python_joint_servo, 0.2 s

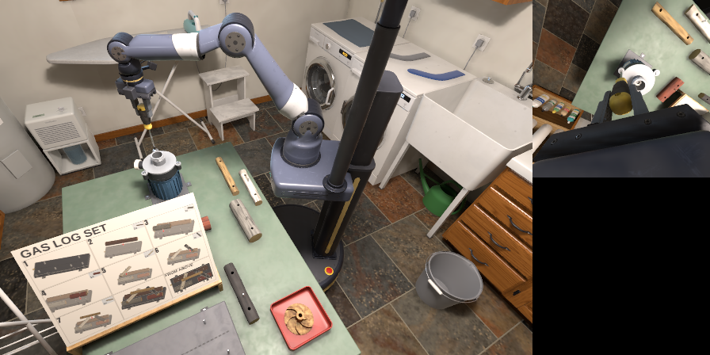R joints -2 46 47 0 87 -77, 635 25 1127, 0 0 -100, -98 19 0, 31. Torso joints 572. Base. Camera 197 848 1724, 0 -68 -74, -100 -4 5
arm.servo_j([-0.042, 0.806, 0.825, 0.001, 1.512, -1.336])
arm.gripper.move(0.031)
torso.move(0.572)
base.move(0.000, 0.000, 0.000)

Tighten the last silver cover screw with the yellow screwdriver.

arm.servo_j([-0.042, 0.798, 0.844, 0.010, 1.498, -0.806])
arm.gripper.move(0.022)
